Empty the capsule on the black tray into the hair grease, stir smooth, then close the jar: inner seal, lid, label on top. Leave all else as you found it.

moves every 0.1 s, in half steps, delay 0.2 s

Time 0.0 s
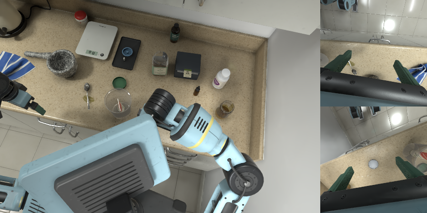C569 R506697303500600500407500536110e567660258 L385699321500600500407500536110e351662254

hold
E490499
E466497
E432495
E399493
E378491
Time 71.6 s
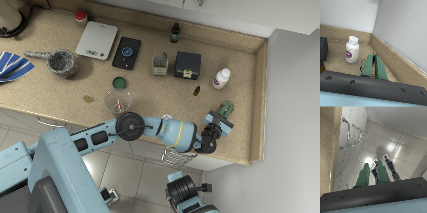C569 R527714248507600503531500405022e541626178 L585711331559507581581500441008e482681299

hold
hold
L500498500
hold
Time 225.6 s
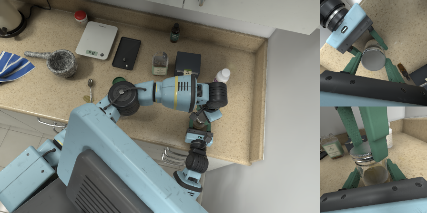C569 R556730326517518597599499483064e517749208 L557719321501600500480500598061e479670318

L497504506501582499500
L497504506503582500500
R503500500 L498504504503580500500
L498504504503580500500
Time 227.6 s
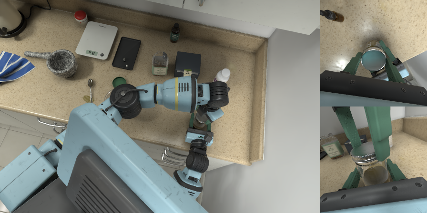C569 R556730326517518597599499483064e517749208 L557719321501600501534500406061e480672317

hold
hold
hold
hold
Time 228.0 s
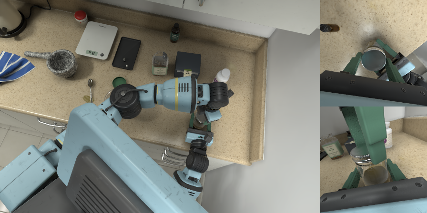C569 R556730326517518597599499483064e517749208 L557719321501600501529500404061e480672317

hold
hold
hold
hold
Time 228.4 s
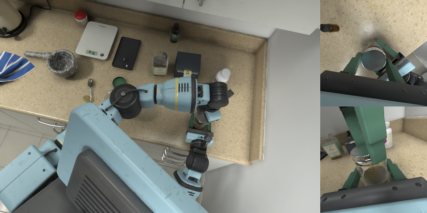C569 R556730326517518597599499483064e517749208 L557719321501600501529500404061e480672317

L500500500500500500500
hold
hold
hold
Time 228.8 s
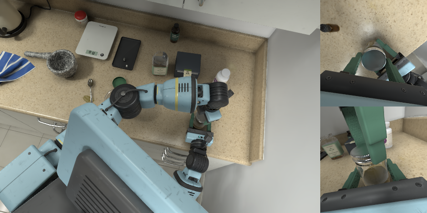C569 R556730326517518597599499483064e517749208 L557719321501600501529501404061e480672317

hold
L500500500500500500510
L500500500500500500509
hold
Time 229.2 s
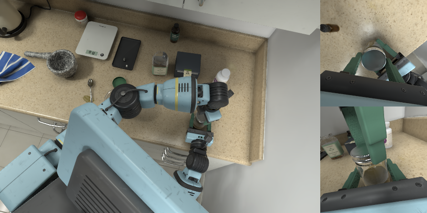C569 R556730326517518597599499483064e517749208 L557719321501600501529500404061e480672317

hold
L500502500
L499502501
L497502503500480500500
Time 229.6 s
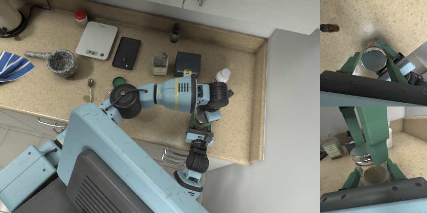C569 R556730326517518597599499483064e517749208 L557719321501600501529500404070e480673317

L497502503499442499500
L499502501499414499500
L500500500499404501500
L500500500499402501500
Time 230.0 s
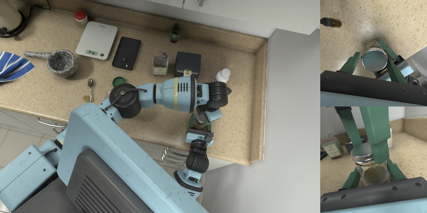C569 R556730326517518597599499483064e517749208 L557720322502600501561500421070e479674318

L501500499499400501500e500498497
L500500500499400501500
L500498500500402500500
L500500500500402500500
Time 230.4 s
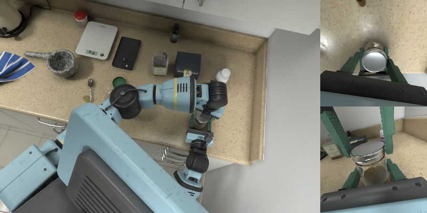C569 R556730326517518597599499483064e517749208 L557720322501600501599499483070e480674318

L500500500497402500500
L500502500497420500500e500498500
L500502500500458500500
hold
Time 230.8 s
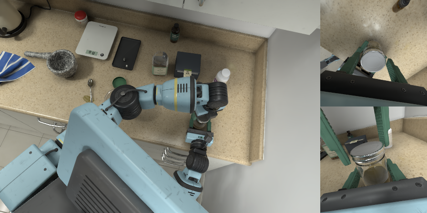C569 R556730326517518597599499483064e517749208 L557720322501600501590499544070e480675318

hold
L499500499500502500460
L499500499500500500460
L500500500500500500460
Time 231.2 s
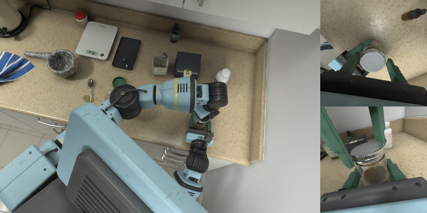C569 R556730326517518597599499483064e517749208 L557720322501600501584498554068e480674318

L501500501500500500490
L501500501500500500490
L500500500500500500490
hold
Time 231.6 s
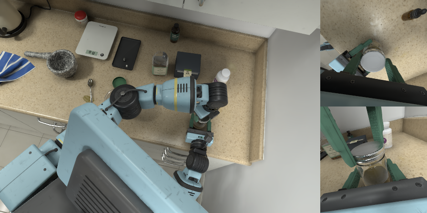C569 R556730326516518597599499483064e518749208 L557720322501600501584499554061e480674317

hold
hold
hold
hold
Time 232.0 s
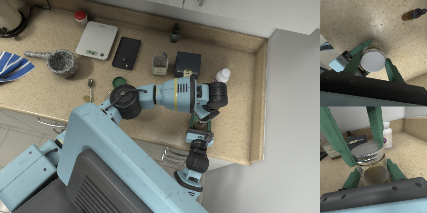C569 R556730326517518597599499483064e517749208 L557720322501600501584499554061e480674318

hold
hold
hold
hold
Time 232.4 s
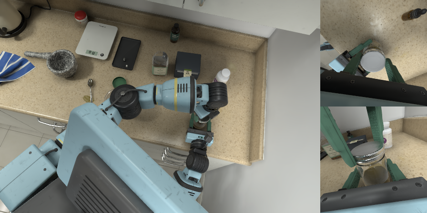C569 R556730326517518597599499483064e517749208 L557720322501600501584499554061e480674318

hold
hold
L500500500500540500500
L500500500500578500500
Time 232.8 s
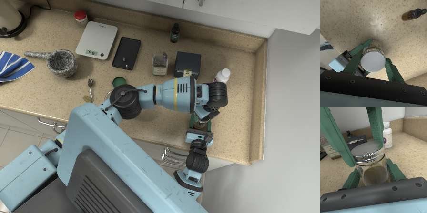C569 R556730326517518597599499483064e517749208 L557720322501600501584499554061e480674318

L500500500501594499500
L500500500503592500500
L500498500501576501500
L500498500501560501500
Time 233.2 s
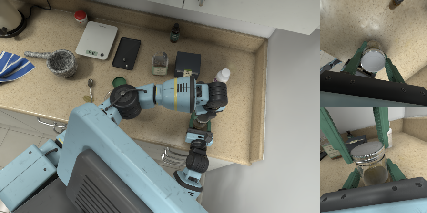C569 R556730326517518597599499483064e517749208 L557720322501600501600498502061e480675318

L497498500500552500500e497492503
L497500500500550500500
L497498500501550501500
L497500500501550501500
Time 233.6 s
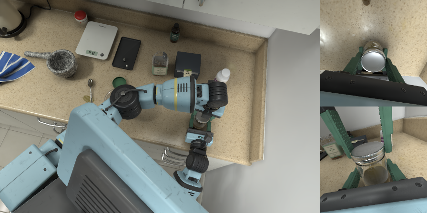C569 R556730326517518597599499483064e517749208 L557720322502600500589498455061e479674318

R500498500500498500500 L500500500500482500500
hold
hold
hold
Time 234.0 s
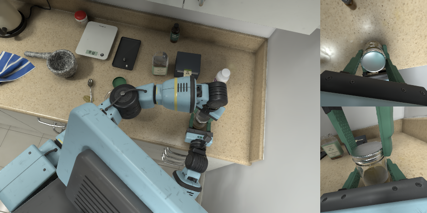C569 R556730326517518597599498483064e517749208 L557720322501600500588499452061e480674318

hold
hold
hold
hold
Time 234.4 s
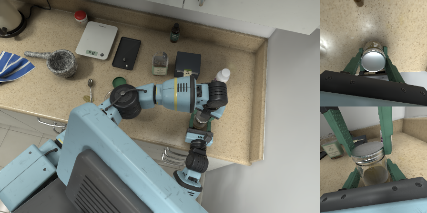C569 R556730326517518597599498483064e517749208 L557720322501600500589499454061e480674318

L500500500500508500500
L500500500500516500500
L500500500501518499500
L500500500501518499500
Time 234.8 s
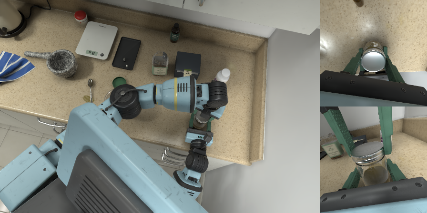C569 R556730326517518597598498483064e517749208 L557720322501600500586499449061e480674318

L500500500500512500500
hold
L500500500
hold
